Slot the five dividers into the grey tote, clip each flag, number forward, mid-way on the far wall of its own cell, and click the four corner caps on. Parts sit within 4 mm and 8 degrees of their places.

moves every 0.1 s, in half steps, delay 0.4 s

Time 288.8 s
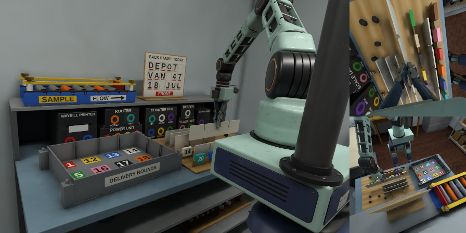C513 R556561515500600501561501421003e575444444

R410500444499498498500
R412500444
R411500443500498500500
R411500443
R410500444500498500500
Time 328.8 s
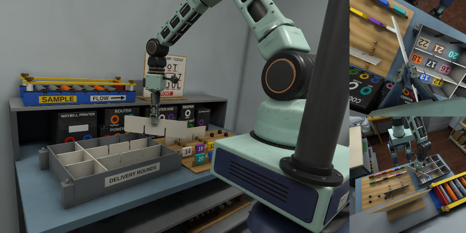C513 R478558465503600497470498405003e533435425

R438500433499534498500
R441500438500534500500
R448502445500530500500e471510481
R465506463500520500500
R481512481498510501500
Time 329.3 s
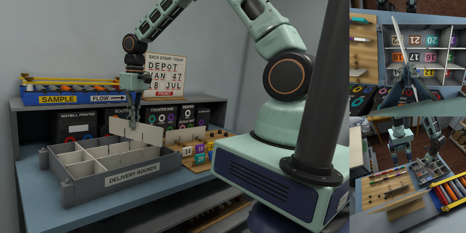C513 R462558447504600496441499419003e522436416

R492510491498504501500
hold
R500498500
hold
hold
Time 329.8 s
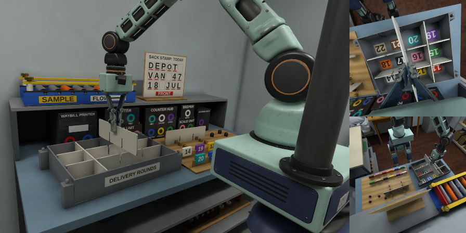C513 R452560436503600496426499432003e516438413

hold
R500502500
R500506500502500499500
R500510500
R500510500
R500510500
R500510500
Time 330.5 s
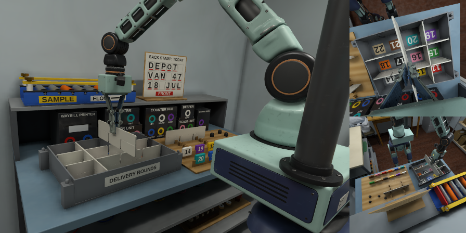C513 R452560436503600496426500432003e516438413

R498508501
R496504505
R496502505
R498502504501500502500
R498504501
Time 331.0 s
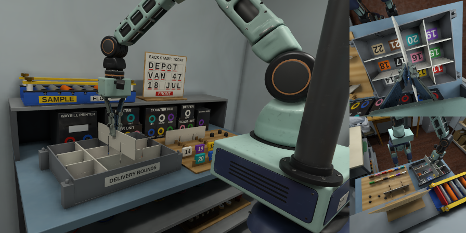C513 R452563436504600496426500432003e515440413

R500504500502500503500
R500506500504500502500
R502506499504500502500
R502510499
R502510499502500503500
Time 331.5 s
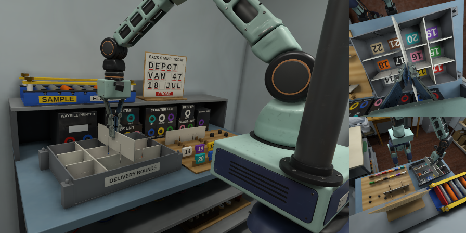C513 R451564437503600497426500432003e514440413

R502508499
hold
hold
R502510499
R502522499
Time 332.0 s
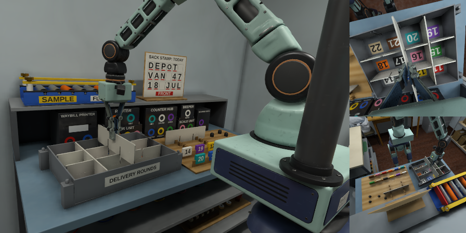C513 R452567436500600500426500432003e515439412

R500530500
R500532500502500499500
R502536499
R500536500
R500530500
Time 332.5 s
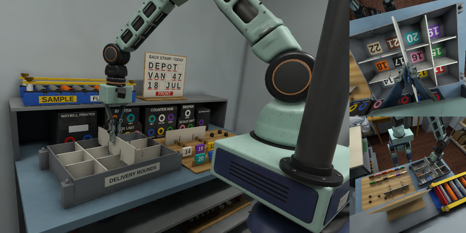C513 R452570436500600499426500433003e513441413

R500524500
R500516500
R500512500
R500506500
hold
